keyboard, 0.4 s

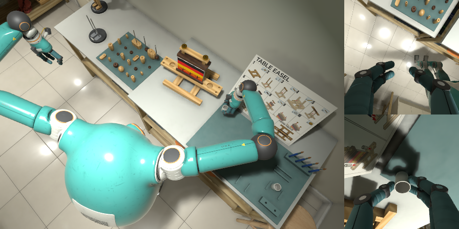R 274 1055 442, -21 98 0, -4 -1 -100, 25, tips 0 -21 145, 12 21 146, -12 21 146. L -562 800 579, 0 100 0, 95 0 -33, 30, tips 0 25 146, 12 -23 147, -12 -23 147. Base. Camera 1102, -2 93 36, 100 2 0

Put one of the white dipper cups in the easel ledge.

R> r9 x15 L> x1
